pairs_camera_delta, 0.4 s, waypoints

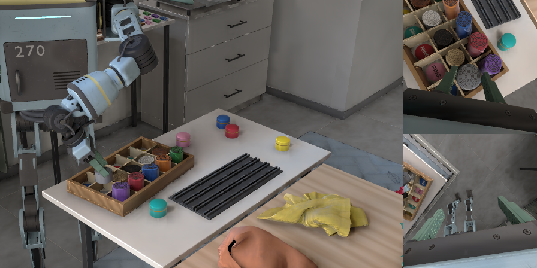R -626 -150 1666, -4 89 46, -97 8 -24, 110. L -291 100 1784, 53 68 50, 22 46 -86, 51. Base. Camera 1025, 3 -89 -46

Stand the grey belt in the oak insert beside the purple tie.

R: position x=+0 y=-1 z=+0 | L: position x=-3 y=+11 z=-2 rotation rx=-0.1 ry=+1.8 rz=+0.9 grip=-4 | base forward=+0 left=+0 turn_left=+0.0
